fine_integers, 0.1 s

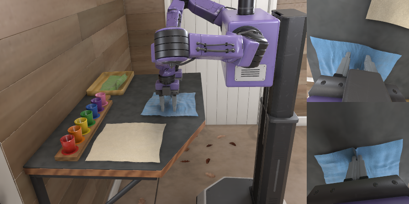R 359 -66 13, 0 0 -100, -100 0 0, 2. L 359 113 26, 0 0 -100, 100 0 0, 40. Base. Camera 214 1135 540, 18 -89 -42, -98 -16 -8
35878,-6646,1317,22242,-22163,18,204,35935,11303,2617,22157,22267,52,4000,0,0,0

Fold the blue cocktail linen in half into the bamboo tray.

35898,-6740,1008,22228,-22140,25,299,35979,11217,2478,22157,22299,69,4000,10,0,-4
